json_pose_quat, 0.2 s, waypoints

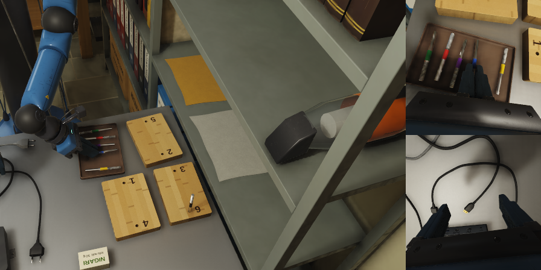R 558 -162 99, 0 0 -100, 0 100 0, 94. L 522 129 25, 7 63 -78, 99 -10 1, 7. Camera 1306 -16 1035, -55 36 -76, 42 90 12
{"right": {"position": [0.558, -0.162, 0.099], "rotation": [0.000, 0.000, -1.000, 0.000], "gripper": 0.094}, "left": {"position": [0.522, 0.129, 0.025], "rotation": [0.222, -0.698, -0.633, -0.251], "gripper": 0.007}}

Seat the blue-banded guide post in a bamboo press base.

{"left": {"position": [0.526, 0.131, 0.039], "rotation": [0.188, -0.683, -0.665, -0.237], "gripper": 0.000}}
